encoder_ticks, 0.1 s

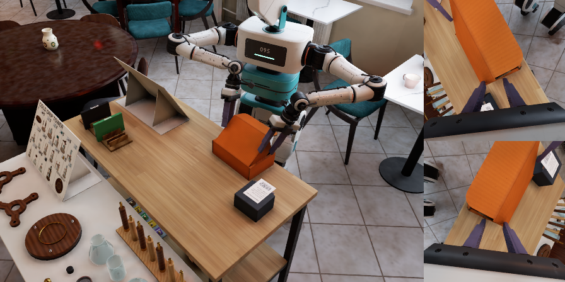R joints 97 27 -101 128 65 -80 11, 407 -48 931, 41 8 -91, 91 5 42, 50. L joints 94 60 -99 114 87 -60 -76, 486 187 931, 28 -31 -91, -69 59 -42, 50. Torso joints 364. Base. Camera 1595 566 1943, -66 -39 -64, -51 86 1
3150,2353,897,3503,2782,1133,2172,50,3113,2727,926,3344,3036,1369,1184,50,364,0,0,2048

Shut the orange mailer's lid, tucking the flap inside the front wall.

3161,2392,926,3488,2876,1133,2133,90,3114,2726,926,3345,3035,1369,1186,50,364,0,0,2048
